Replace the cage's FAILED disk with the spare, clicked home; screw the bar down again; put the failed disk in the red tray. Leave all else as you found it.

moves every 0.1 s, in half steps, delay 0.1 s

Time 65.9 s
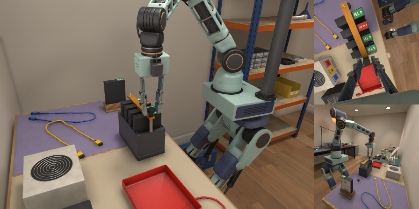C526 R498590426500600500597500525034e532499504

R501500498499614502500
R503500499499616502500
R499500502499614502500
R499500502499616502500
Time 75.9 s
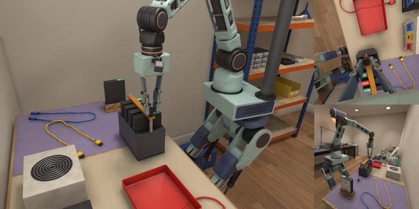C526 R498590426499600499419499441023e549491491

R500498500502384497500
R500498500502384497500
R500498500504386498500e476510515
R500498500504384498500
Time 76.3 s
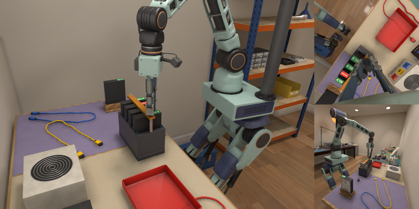C526 R498590426500600499504499400023e545492496

R500498500502384497500
R500498500503384499500
R500498500503386499500
R501498498501386498500e470514517
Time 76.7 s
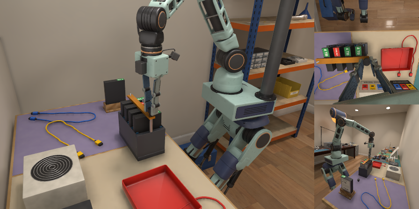C526 R498590426500600499572500430023e541493498

R501498498501384498500
R501498498501384498500
R501498498501384498500e468520520
R501498498501384498500
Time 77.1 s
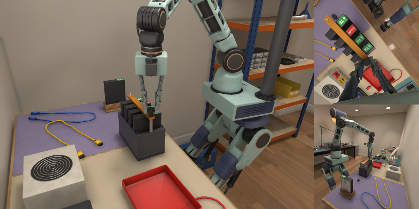C526 R498589426500600500598500522023e534497503

R501498498501386498500
R501498498502386497500e461528520
R501498498502386497500
R501498498502384497500
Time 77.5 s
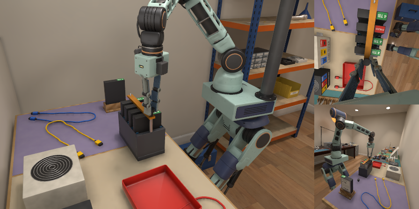C526 R498589426499600500556501583023e528501507

R502498497502386497500e460538515
R502498497502392497500
R502498497502434497500
R502498497502478497500
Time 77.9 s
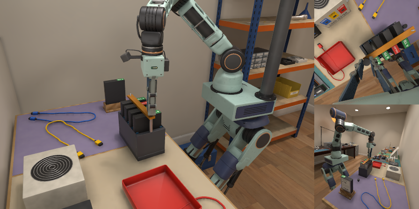C526 R498589426499600499479500598023e521508511

R502498497501496498500
hold
R502498497500500500511
hold
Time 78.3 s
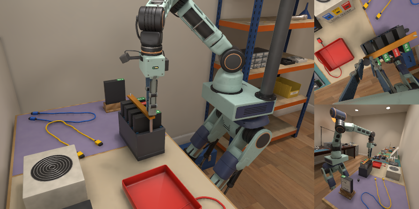C526 R498589426500600500475500597023e519509511

hold
R502500501503502499500
R500502500503510499500
R500502500500548500500
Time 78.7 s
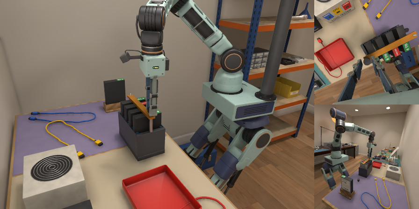C526 R498589426500600500476500597034e520509510

R499500502499592502500
R501500503499610502500e533468485
R500500500499616502500
R500500500499614502500
